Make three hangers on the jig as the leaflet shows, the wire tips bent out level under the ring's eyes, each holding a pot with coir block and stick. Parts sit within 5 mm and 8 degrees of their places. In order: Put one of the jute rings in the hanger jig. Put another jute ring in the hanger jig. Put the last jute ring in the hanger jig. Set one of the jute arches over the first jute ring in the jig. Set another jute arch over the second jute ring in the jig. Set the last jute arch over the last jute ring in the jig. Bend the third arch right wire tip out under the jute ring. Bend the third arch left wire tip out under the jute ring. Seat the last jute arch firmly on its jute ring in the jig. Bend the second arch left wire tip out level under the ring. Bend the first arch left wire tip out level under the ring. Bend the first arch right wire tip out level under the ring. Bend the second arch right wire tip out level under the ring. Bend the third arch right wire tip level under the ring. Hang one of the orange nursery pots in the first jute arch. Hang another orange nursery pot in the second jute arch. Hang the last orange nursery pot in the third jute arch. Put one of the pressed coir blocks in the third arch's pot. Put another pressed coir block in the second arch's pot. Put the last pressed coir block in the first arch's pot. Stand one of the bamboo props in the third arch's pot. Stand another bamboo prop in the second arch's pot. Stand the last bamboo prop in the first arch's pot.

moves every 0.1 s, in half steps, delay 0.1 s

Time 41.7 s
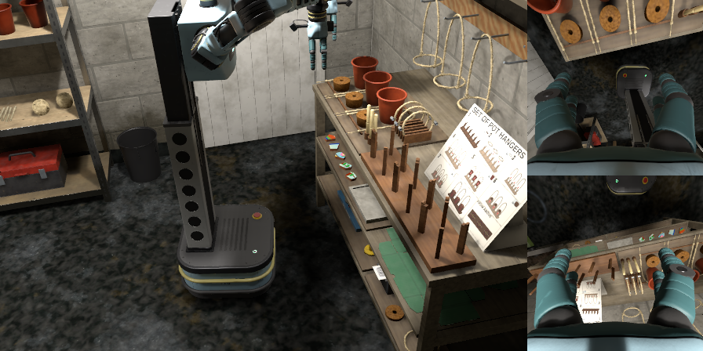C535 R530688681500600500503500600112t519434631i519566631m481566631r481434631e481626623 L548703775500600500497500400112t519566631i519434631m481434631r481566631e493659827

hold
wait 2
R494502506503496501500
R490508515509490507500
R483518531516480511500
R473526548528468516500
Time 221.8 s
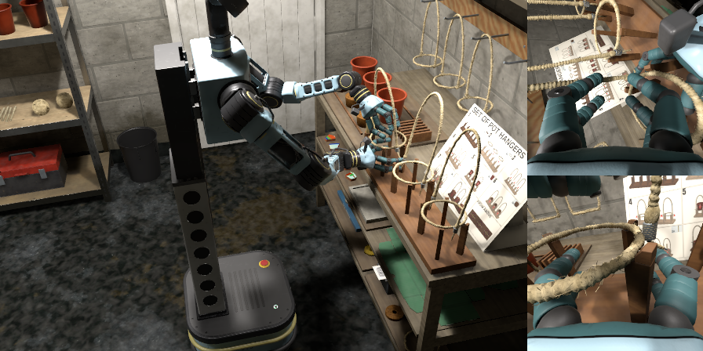C535 R593771651597508525523515404094t519445632i519556631m481555631r481445631e515729574 L587742646554556437456582535031t519524631i519476631m481476631r481524632e488732707

L497492502466484525500
L497492502466484525500
L497492502466484525500
L498494504466484525500
L497494502466484525500
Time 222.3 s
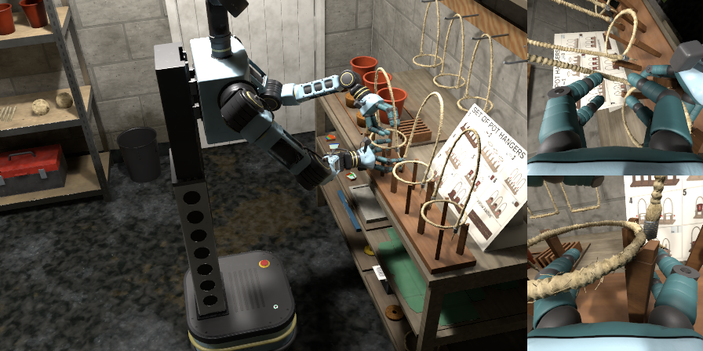C535 R593771651597509525523512404094t519445632i519556631m481555631r481445631e515729575 L587741647552550431438578510031t519524631i519476631m481476631r481524632e487734705

L497492502466482525500
L497492502466482525500
L497494502466484525500
L497496502465484523500
L498500501465484523500
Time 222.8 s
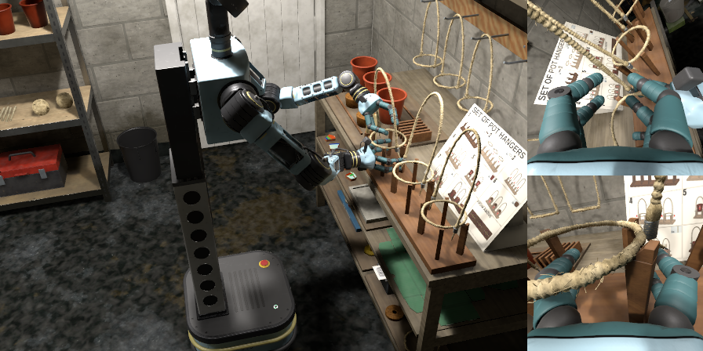C535 R593771651597509525523512404094t519445632i519556631m481555631r481445631e515729575 L587740647552541426426565484031t519524631i519476631m481476631r481524632e485736702

L498502501466482525500
L497502499466484525500
L497502499466484525500
L500504500466484525500
L500504500466484525500
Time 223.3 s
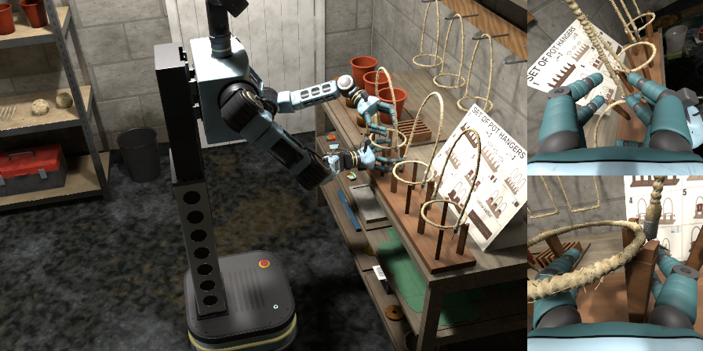C535 R593771651597509525523512404094t519445632i519556631m481555631r481445631e515729575 L587740647555532423419544461031t519524631i519476631m481476631r481524632e482738698

L499504498466482525500
L497504499466482525500
L497502499468484524500
L498504501468484524500
L499502498471486522500
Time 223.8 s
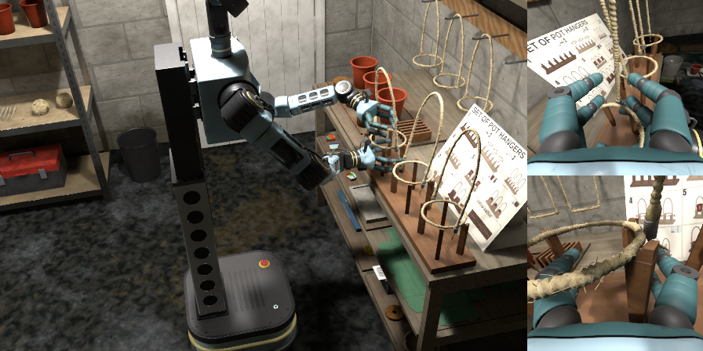C535 R593771651597509525523512404094t519445632i519556631m481555631r481445631e515729575 L587741647559524423419518444031t519524631i519476631m481476631r481524632e479740694

L499502498475488517500
L499502498482490513500
hold
hold
L498498501498500501500
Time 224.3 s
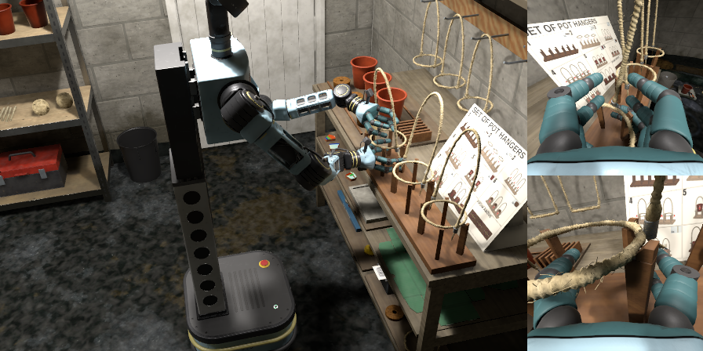C535 R593771651597509525523512404094t519445632i519556631m481555631r481445631e515729575 L587741647562519424423501437031t519524631i519476631m481476631r481524632e477741690

hold
hold
hold
Le501500513
Le503498545
L497498499e508494572
